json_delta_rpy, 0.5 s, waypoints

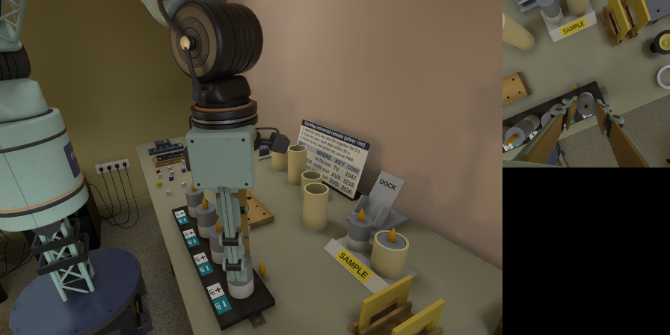R 452 -786 90, 0 0 -100, -52 -85 0, 45. Base. Camera 324 -1138 430, 38 82 -42, 89 -44 -6

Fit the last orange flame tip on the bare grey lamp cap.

{"arm": {"position": {"x": -0.2, "y": 0.0, "z": 7.1}, "rotation": {"roll": 0.0, "pitch": 0.1, "yaw": -0.4}, "grip": 0.32}, "base": {"forward": -0.4, "left": -0.1, "turn_left": 0.0}}
